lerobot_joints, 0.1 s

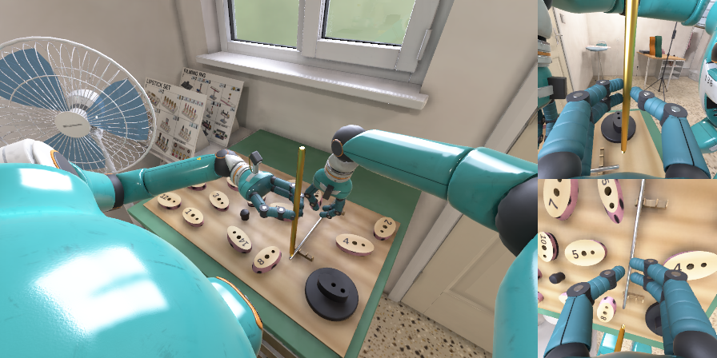R joints 114 24 -91 73 97 -62 144, 537 107 95, 8 21 -97, 32 -93 -17, 6, tips 0 -12 145, 12 11 146, -12 11 146. L joints 30 52 -14 114 -45 57 -167, 393 89 207, -3 -100 0, -100 3 1, 7, tips 0 12 145, 12 -12 146, -12 -12 146. Torso joints 412. Base. Camera 118 -119 564, 55 55 -63, 71 -71 -1
{"right_j1.pos": 114.1, "right_j2.pos": 24.4, "right_j3.pos": -91.3, "right_j4.pos": 73.1, "right_j5.pos": 96.8, "right_j6.pos": -61.6, "right_j7.pos": 143.9, "right_grip.pos": 5, "right_thumb_x.pos": 0.0, "right_thumb_y.pos": -11.9, "right_thumb_z.pos": 144.6, "right_index_x.pos": 11.5, "right_index_y.pos": 11.1, "right_index_z.pos": 145.8, "right_middle_x.pos": -11.5, "right_middle_y.pos": 11.1, "right_middle_z.pos": 145.8, "left_j1.pos": 30.1, "left_j2.pos": 52.2, "left_j3.pos": -13.7, "left_j4.pos": 113.9, "left_j5.pos": -44.8, "left_j6.pos": 56.6, "left_j7.pos": -166.9, "left_grip.pos": 6, "left_thumb_x.pos": 0.0, "left_thumb_y.pos": 11.8, "left_thumb_z.pos": 144.9, "left_index_x.pos": 11.5, "left_index_y.pos": -12.3, "left_index_z.pos": 146.1, "left_middle_x.pos": -11.5, "left_middle_y.pos": -12.3, "left_middle_z.pos": 146.1, "t1.pos": 412.4, "forward.pos": 0.0, "left.pos": 0.0, "turn_left.pos": 0.0}

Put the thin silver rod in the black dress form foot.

{"right_j1.pos": 113.5, "right_j2.pos": 16.0, "right_j3.pos": -92.8, "right_j4.pos": 60.4, "right_j5.pos": 99.1, "right_j6.pos": -68.4, "right_j7.pos": 145.0, "right_grip.pos": 13, "right_thumb_x.pos": 0.0, "right_thumb_y.pos": -16.6, "right_thumb_z.pos": 145.2, "right_index_x.pos": 11.5, "right_index_y.pos": 17.0, "right_index_z.pos": 146.1, "right_middle_x.pos": -11.5, "right_middle_y.pos": 17.0, "right_middle_z.pos": 146.1, "left_j1.pos": 30.1, "left_j2.pos": 52.2, "left_j3.pos": -13.6, "left_j4.pos": 113.9, "left_j5.pos": -44.7, "left_j6.pos": 56.6, "left_j7.pos": -166.9, "left_grip.pos": 0, "left_thumb_x.pos": 0.0, "left_thumb_y.pos": 3.5, "left_thumb_z.pos": 141.7, "left_index_x.pos": 11.5, "left_index_y.pos": -5.1, "left_index_z.pos": 143.3, "left_middle_x.pos": -11.5, "left_middle_y.pos": -5.1, "left_middle_z.pos": 143.3, "t1.pos": 412.4, "forward.pos": 0.1, "left.pos": 0.1, "turn_left.pos": 0.0}
